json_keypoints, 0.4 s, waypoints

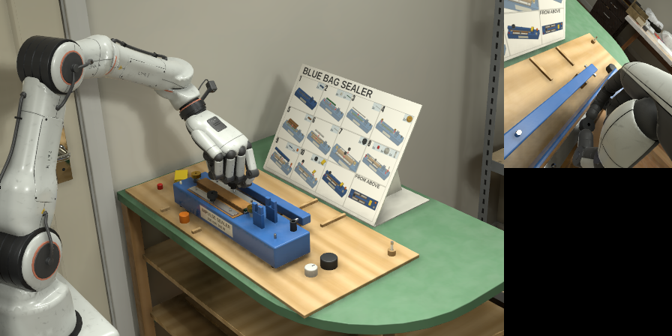R 610 99 90, 1 -2 -100, 26 -96 2, 8, tips 24 45 154, 25 85 157, 9 64 89, -14 61 80, -31 59 72. Base. Camera -321 -1293 960, 52 73 -44, 80 -60 -5
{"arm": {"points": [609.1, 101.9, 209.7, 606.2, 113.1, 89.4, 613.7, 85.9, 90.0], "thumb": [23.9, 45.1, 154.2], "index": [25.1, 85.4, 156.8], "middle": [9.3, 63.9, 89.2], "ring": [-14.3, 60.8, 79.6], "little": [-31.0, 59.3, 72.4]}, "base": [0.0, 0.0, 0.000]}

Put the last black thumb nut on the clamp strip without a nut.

{"arm": {"points": [609.4, 101.8, 205.2, 607.5, 109.0, 85.0, 612.8, 89.7, 85.4], "thumb": [23.9, 49.2, 152.9], "index": [26.1, 80.5, 154.5], "middle": [9.3, 63.4, 89.5], "ring": [-14.8, 60.6, 79.5], "little": [-29.9, 58.4, 73.0]}, "base": [-0.1, -0.2, 0.000]}
